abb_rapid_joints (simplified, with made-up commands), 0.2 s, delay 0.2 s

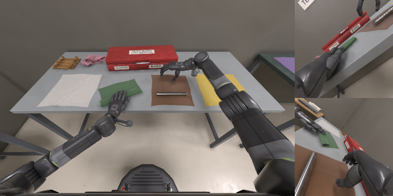R joints 67 21 -46 41 102 -68 -70, 649 -130 926, 11 33 -94, 32 88 34, 62, tips 15 8 124, 21 85 126, 4 85 125, -13 86 121, -27 88 109. L joints 17 39 -47 116 -18 -55 64, 478 153 823, 47 -5 -88, -88 7 -47, 31, tips 56 -104 74, 27 -146 94, 5 -153 102, -18 -145 97, -40 -123 85. Torso joints 309. Base. Head 0 49. Camera 84 0 1396, 64 0 -77, 0 -100 0
T_ROB_R: MoveAbsJ [67.0,20.9,-45.7,40.8,101.6,-67.7,-70.5], v10, fine, tool0;
T_ROB_R: g_MoveTo 62.1;
T_ROB_R: Set_thumb [15.0,8.3,124.2];
T_ROB_R: Set_index [20.8,85.4,125.5];
T_ROB_R: Set_middle [4.2,85.4,125.0];
T_ROB_R: Set_ring [-12.6,86.4,121.2];
T_ROB_R: Set_little [-27.4,88.4,108.8];
T_ROB_L: MoveAbsJ [16.7,38.7,-47.5,115.6,-18.2,-54.6,64.4], v10, fine, tool0;
T_ROB_L: g_MoveTo 30.8;
T_ROB_L: Set_thumb [55.8,-103.7,73.8];
T_ROB_L: Set_index [26.8,-145.6,93.9];
T_ROB_L: Set_middle [4.8,-153.4,102.2];
T_ROB_L: Set_ring [-17.9,-144.8,97.2];
T_ROB_L: Set_little [-39.7,-123.0,84.9];
Set_torso [309.1];
Set_base [0.0,0.0,0.0];
Set_head [0.0,48.6];

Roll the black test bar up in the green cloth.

T_ROB_R: g_MoveTo 62.2;
T_ROB_R: Set_thumb [15.1,8.4,124.0];
T_ROB_R: Set_index [20.8,85.2,125.5];
T_ROB_R: Set_middle [4.2,85.5,124.9];
T_ROB_R: Set_ring [-12.6,86.2,121.2];
T_ROB_R: Set_little [-27.4,88.5,108.7];
T_ROB_L: MoveAbsJ [19.6,38.9,-47.3,111.5,-15.0,-51.9,63.8], v100, fine, tool0;
T_ROB_L: g_MoveTo 29.0;
T_ROB_L: Set_thumb [56.0,-103.7,74.0];
T_ROB_L: Set_index [26.3,-141.1,99.6];
T_ROB_L: Set_middle [4.8,-153.2,102.2];
T_ROB_L: Set_ring [-18.0,-144.9,97.1];
T_ROB_L: Set_little [-39.7,-122.9,85.0];
Set_base [-0.1,-0.1,0.0];
